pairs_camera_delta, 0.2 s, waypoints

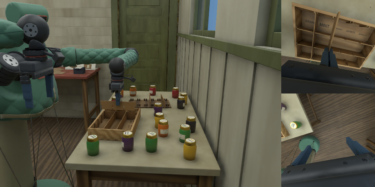R -314 16 757, -1 97 26, -14 26 -96, 110. L -124 52 1336, 0 96 27, -12 26 -96, 2. Base. Camera 526, 0 -97 -26

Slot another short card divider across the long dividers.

R: position x=+0 y=+0 z=+0 rotation rx=-0.1 ry=+0.0 rz=-0.1 | L: position x=+0 y=+8 z=+2 rotation rx=-0.4 ry=+0.3 rz=-1.1 grip=-2 | base forward=+0 left=+0 turn_left=+0.0
